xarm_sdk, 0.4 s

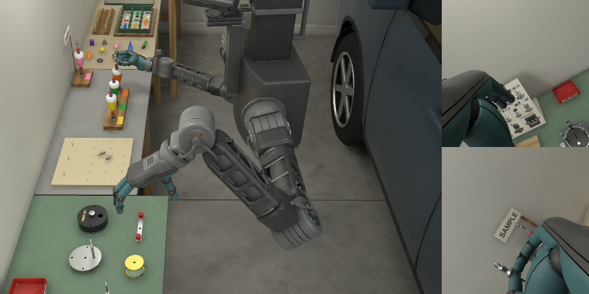R 491 -647 194, 91 39 10, 39 -92 3, 0, tips 17 36 106, 19 55 108, 6 45 63, -11 43 56. L 382 529 552, 0 0 -100, -100 0 0, 96, tips 15 12 123, 21 -106 124, 4 -106 125, -13 -107 122. Base. Camera 375 1339 1389, -14 -75 -65, -99 15 4
right.set_servo_cartesian([490.6, -647.3, 193.6, 15.2, -83.9, -172.1])
right.set_gripper_position(0)
right.move_thumb(17.3, 35.6, 106.4)
right.move_index(18.9, 55.5, 107.8)
right.move_middle(6.3, 45.4, 62.9)
right.move_ring(-10.8, 42.8, 55.7)
left.set_servo_cartesian([382.0, 528.9, 551.6, 180.0, 0.0, -90.0])
left.set_gripper_position(850)
left.move_thumb(15.0, 12.0, 123.1)
left.move_index(21.1, -105.6, 124.2)
left.move_middle(4.0, -106.2, 125.3)
left.move_ring(-12.6, -106.9, 121.5)
base.move(0.0, 0.0, 0.0)

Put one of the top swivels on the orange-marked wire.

right.set_servo_cartesian([490.6, -645.9, 185.2, 15.0, -84.0, -171.9])
right.move_thumb(20.2, 57.6, 93.3)
right.move_index(24.0, 34.5, 91.0)
right.move_middle(6.3, 45.4, 62.8)
right.move_ring(-10.8, 42.8, 55.6)
left.set_servo_cartesian([381.9, 528.9, 551.4, 180.0, 0.0, -90.1])
